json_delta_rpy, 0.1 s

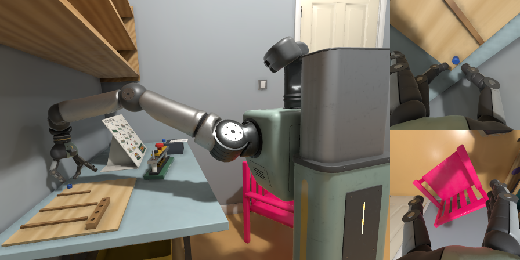R 485 -428 134, 0 0 -100, 0 100 0, 126, tips 0 -75 145, 23 74 147, 0 74 147, -23 74 147. L 387 801 53, -1 0 -100, -55 84 0, 25, tips 0 22 145, 23 -97 134, 0 -21 147, -23 -102 130. Base. Camera -491 492 338, 95 -26 -15, -27 -96 -6

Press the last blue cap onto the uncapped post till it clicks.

{"left": {"position": {"x": -0.1, "y": 0.8, "z": -0.9}}}
